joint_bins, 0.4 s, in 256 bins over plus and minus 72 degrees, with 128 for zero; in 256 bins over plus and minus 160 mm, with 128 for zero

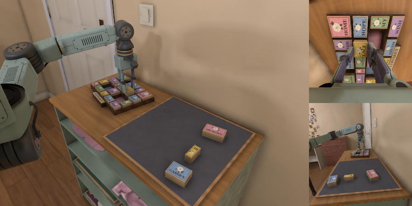R joints -56 99 81 92 81 99 78, 757 83 67, 0 0 -100, -90 44 0, 37. Torso joints 578. Base. Camera 107 -429 494, 73 42 -53, 50 -87 0

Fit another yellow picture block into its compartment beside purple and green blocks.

128 126 130 129 130 126 128 58 128 128 128 128
